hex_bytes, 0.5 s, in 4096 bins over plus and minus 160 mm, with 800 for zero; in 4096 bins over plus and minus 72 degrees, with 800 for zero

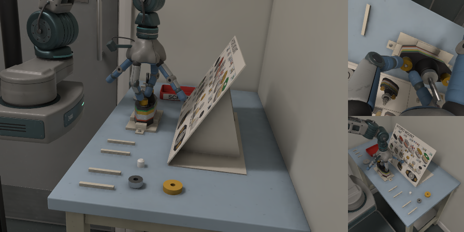R -63 322 974, -1 100 0, 47 0 88, 21, tips 0 -20 158, 124 0 138, 0 20 157, -124 0 138. Base. Camera 430, 3 37 93, 100 -7 0

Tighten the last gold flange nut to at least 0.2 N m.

9087974CF800800800DE6800800800800800800800800800800800800800800800
